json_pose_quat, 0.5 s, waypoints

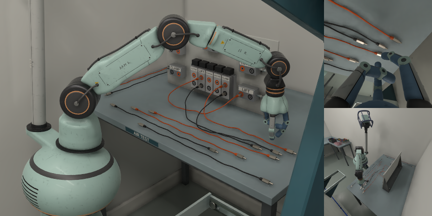R 445 -440 82, 0 -3 -100, -4 -100 3, 26, tips 0 28 102, 15 9 147, -15 8 146. Base. Camera -644 -1115 778, 59 68 -43, 74 -67 -4
{"arm": {"position": [0.445, -0.440, 0.082], "rotation": [0.017, 1.000, -0.021, 0.002], "gripper": 0.026, "thumb": [0.000, 0.028, 0.102], "index": [0.015, 0.009, 0.147], "middle": [-0.015, 0.008, 0.146]}, "base": [0.000, 0.000, 0.000]}

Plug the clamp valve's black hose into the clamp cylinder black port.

{"arm": {"position": [0.457, -0.429, 0.014], "rotation": [0.018, 1.000, 0.002, 0.000], "thumb": [0.000, 0.029, 0.102], "middle": [-0.016, 0.009, 0.146]}}
